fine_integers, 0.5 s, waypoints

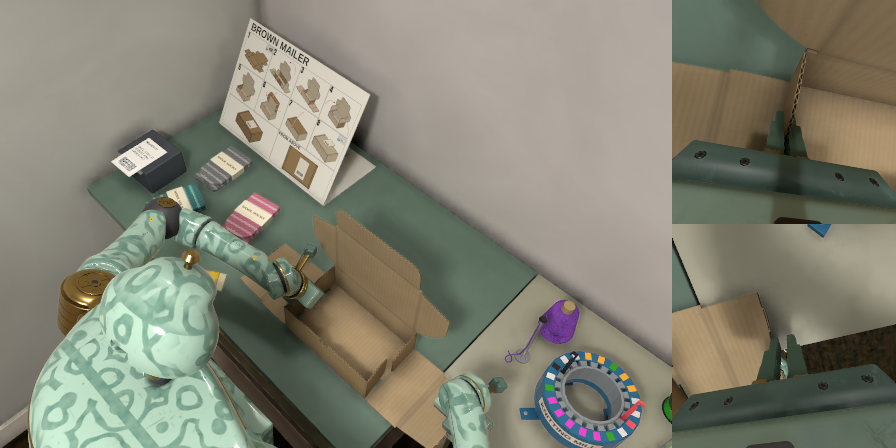R 460 -319 35, 18 -5 -98, -5 -100 4, 10. L 484 133 28, 52 -2 -86, -4 -100 0, 3. Base. Camera -30 -419 1258, 45 43 -79, 69 -72 0
46026,-31947,3475,30848,-666,2876,1023,48404,13312,2806,30190,-679,8396,314,0,0,0

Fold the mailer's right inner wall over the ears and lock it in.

45865,-25725,8098,32994,-558,331,1201,48475,13430,2029,30227,-582,8673,0,-5,-5,-2
